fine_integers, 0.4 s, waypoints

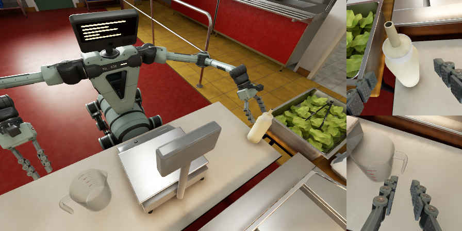R 520 -400 912, 69 11 -72, 13 -99 -3, 26. L 702 511 871, 71 15 -69, 20 -98 0, 102. Camera 960 -174 1460, -58 39 -72, 52 85 4
51974,-39970,91189,-28388,-1656,-11463,2597,70207,51072,87064,-27988,-2786,-12075,10199

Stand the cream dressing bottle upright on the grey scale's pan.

51971,-39986,91181,-28389,-1654,-11461,2598,73747,51805,83671,-27905,-2747,-12119,6197
